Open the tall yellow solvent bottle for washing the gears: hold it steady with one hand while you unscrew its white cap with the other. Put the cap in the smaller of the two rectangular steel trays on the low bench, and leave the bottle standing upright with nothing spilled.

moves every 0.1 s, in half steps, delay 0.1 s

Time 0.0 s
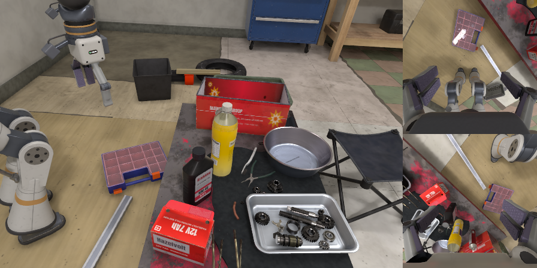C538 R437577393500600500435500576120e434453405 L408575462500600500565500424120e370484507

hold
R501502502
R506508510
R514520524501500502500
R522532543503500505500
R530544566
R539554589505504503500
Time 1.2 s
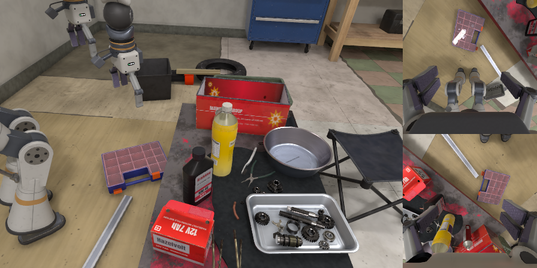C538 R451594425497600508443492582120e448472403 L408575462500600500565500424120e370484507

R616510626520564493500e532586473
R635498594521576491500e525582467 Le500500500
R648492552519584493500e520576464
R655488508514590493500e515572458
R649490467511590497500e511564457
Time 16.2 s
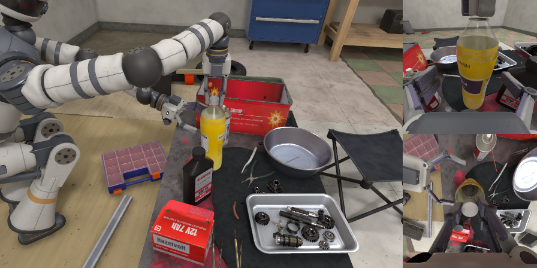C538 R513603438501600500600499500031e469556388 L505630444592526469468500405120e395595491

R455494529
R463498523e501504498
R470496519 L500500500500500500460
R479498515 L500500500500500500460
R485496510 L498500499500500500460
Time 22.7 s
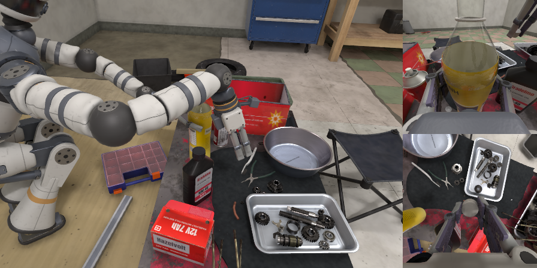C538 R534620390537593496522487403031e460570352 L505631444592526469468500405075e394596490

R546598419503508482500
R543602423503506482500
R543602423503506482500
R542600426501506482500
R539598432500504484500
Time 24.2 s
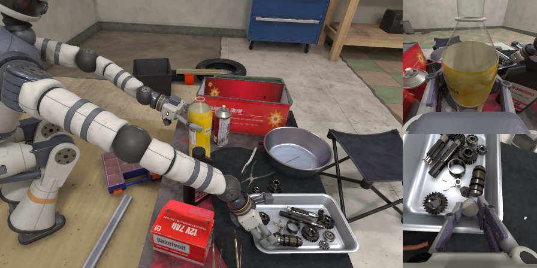C538 R554675359557582493510485402031e463593365 L505631444592526469468500405075e394596490

hold
R499500502
hold
R500498500
hold
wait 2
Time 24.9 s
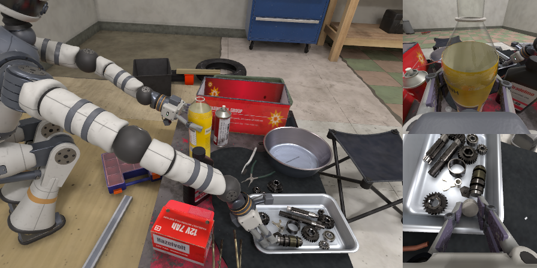C538 R554675359557582493510485402031e463594365 L505631444592526469468500405075e394596490

R500500500500500500511
hold
hold
hold
hold
R498490499
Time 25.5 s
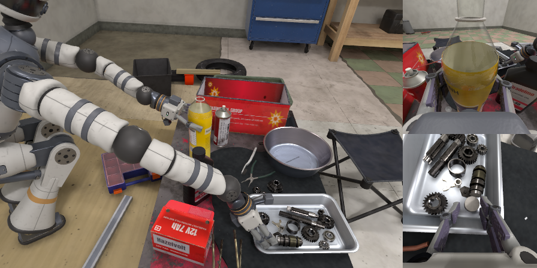C538 R554675359557582493510485402042e463594365 L505631444592526469468500405075e394596490

R496474501
R489450503
R482432506
R476410514501502502500
R470396527503502505500
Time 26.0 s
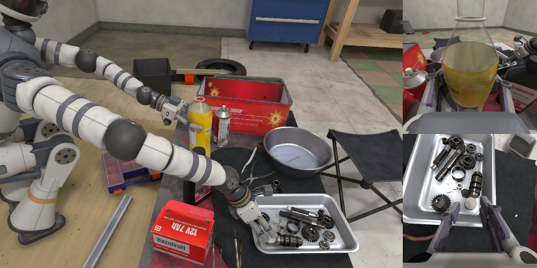C538 R552665360557582493510485402042e462585358 L505631444592526469468500405075e394596490

R465384545504504507500
R462380558506506510520
R461376568506506510500
R461376570506506510500
R458382574505508512500
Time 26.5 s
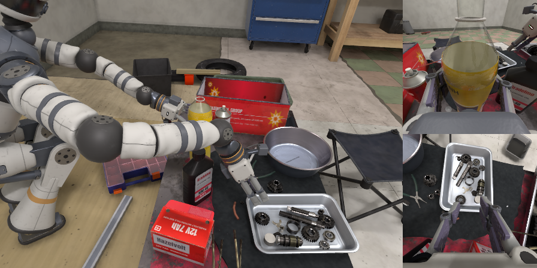C538 R543637373552585494507488401042e455574345 L505631444592526469468500405075e394596490

R454388579507508514500
R450392588507510514500e519482528 Le499498502
R446400593507510514500
R441406598506510516500
R440404600506510516500e536472559
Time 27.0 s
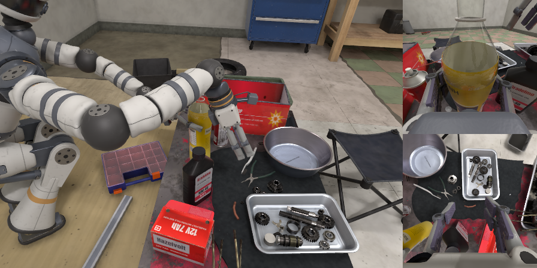C538 R531611393543590494499494400062e457570349 L505631444592526469468500405075e394596490

R440410602506510516500
R436420607506512518500
R432442614506512518500
R428468622506514518500
R426490621506512518500
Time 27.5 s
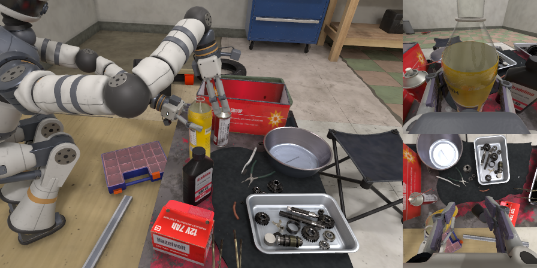C538 R516592418531595495490498401062e465561364 L505631444592526469468500405075e394596490

R430498616506512518500
R440510600506510516500
R453526585505510514500e510504563
R473542557503506511500
R488550530
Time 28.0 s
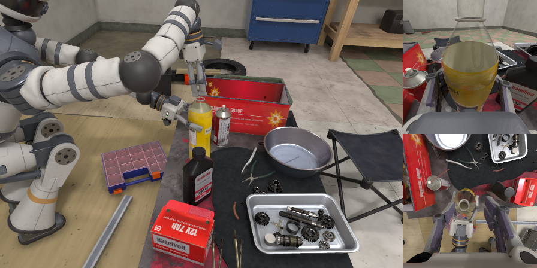C538 R502594442519598496480500402062e468557383 L505631444592526469468500405075e394596490

R499546510
R503536503
R504522501
hold
hold
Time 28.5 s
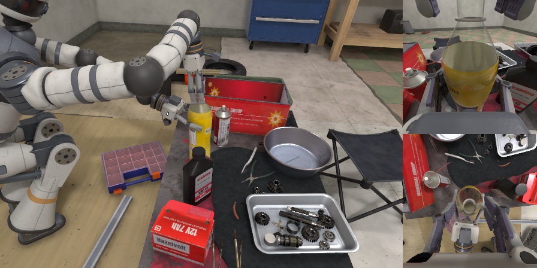C538 R502603444517598496480500402062e469561385 L505631444592526469468500405075e394596491

hold
R500498500500500500460
R500500500500500500460
R498500499500500500460
hold
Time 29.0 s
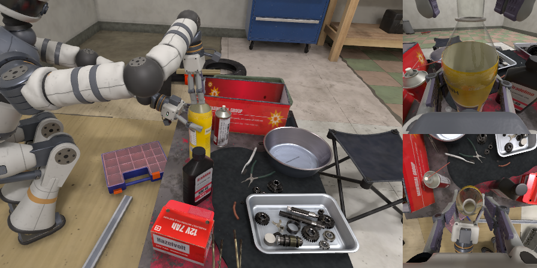C538 R502603444517598496480500402062e469561385 L505631444592526469468500405075e394596491

hold
R500498500500500500470
hold
hold
L499498502500500500540
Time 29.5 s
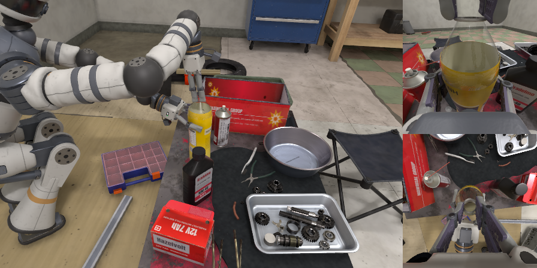C538 R502603445517598497480500402025e469561385 L505631444592526470468500405078e395595490

R500500500500500500495 L499498502500500500540
L499498502498500499540
hold
L498500499
R500496500
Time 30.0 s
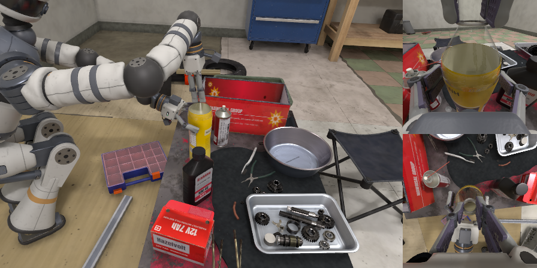C538 R502604444517599496480500402025e469561385 L505631444592526470469500405118e395595490

R502496499 L496498501
R510496494 L484496504
R519496491 L470492511
R531496485 L457488513
R540496482 L448484517
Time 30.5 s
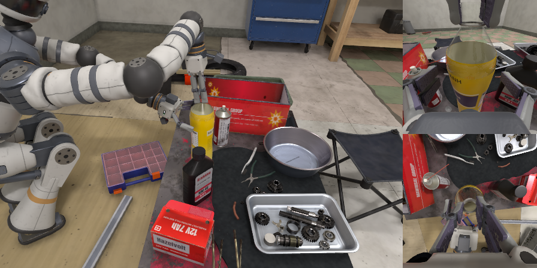C538 R504604443516599497480500402026e469561384 L501630445592526470469500405120e394594495

R550496476 L442484518
R557496474 L441484520
R559496472e501508504 L450486516500502500500
R557498472 L459488514
R548502475 L471492509
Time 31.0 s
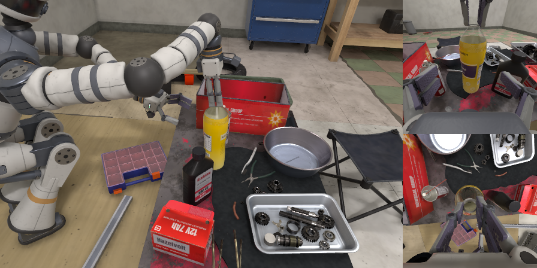C538 R517603437516599497480500402026e469561385 L488626450592526470469500405120e389590510

R540504482 L480494507
R526512488 L489496503
R514516493
R505516497
R500510500
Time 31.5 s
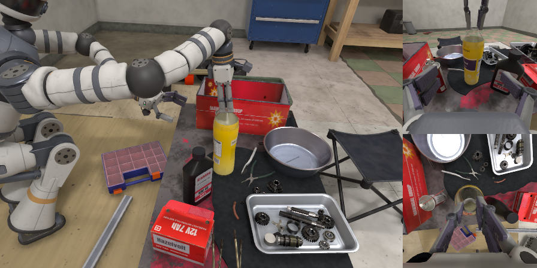C538 R525607434517599497480500402026e470562387 L484625451592526469468500405120e386588514

hold
hold
R500502500500500500533
hold
hold
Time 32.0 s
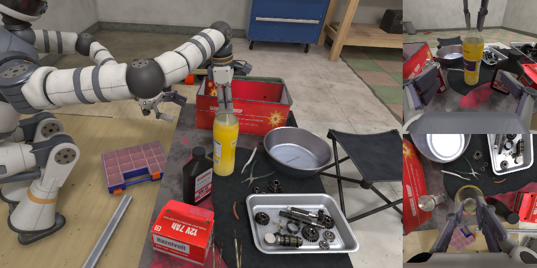C538 R525607434517598497480500402026e470563387 L484625451592526469468500405120e386588514

hold
hold
hold
hold
hold
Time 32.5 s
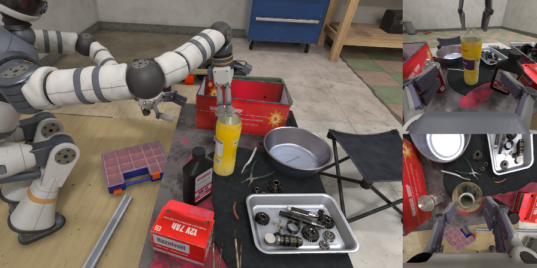C538 R525608434517598497480500402060e470563387 L484625451592526469468500405120e386588514

hold
R498490499
R496476501500500500540
R488460499500500500540
R478450498500500500540
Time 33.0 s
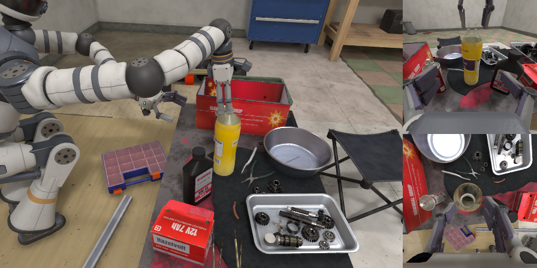C538 R524605434517598497480500402060e470562387 L484625451592526469468500405120e386588514

R459448491500500500540
R440458484500500500540
R433472478499500502540
R439480480499500502532e493502457
R450486485e496508470
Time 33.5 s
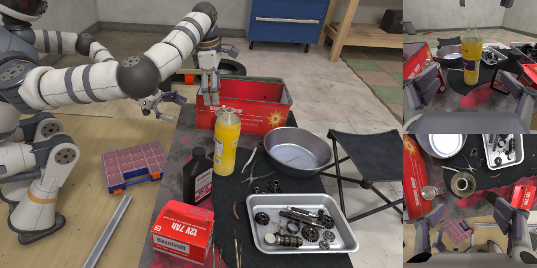C538 R512595431518598497480501402100e468558379 L484625451592526469468500405120e386588514

R462490488e495504478
R475496491
hold
hold
hold
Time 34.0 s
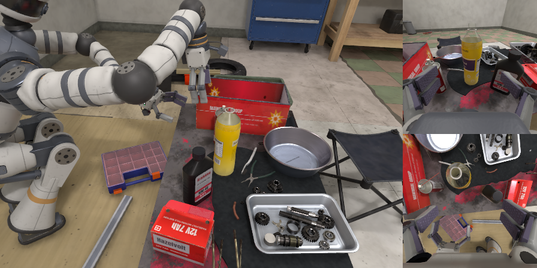C538 R505593428518598497480500402120e467559373 L484625451592526469468500405120e386588514

hold
hold
hold
hold
hold
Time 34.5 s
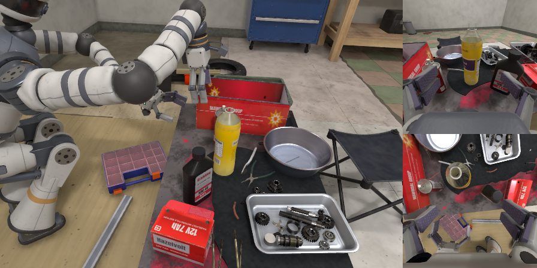C538 R505593428517598497480500402120e467559374 L484625451592526469468500405120e386588514

hold
hold
hold
hold
hold
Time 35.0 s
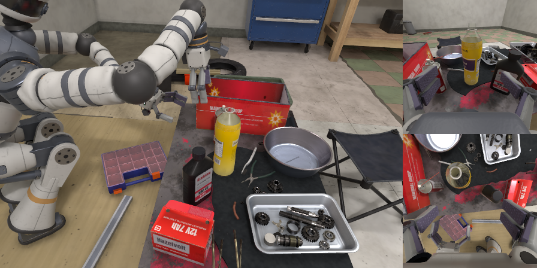C538 R505593428517598497480500402120e467559374 L484625451592526469468500405120e386588514

done
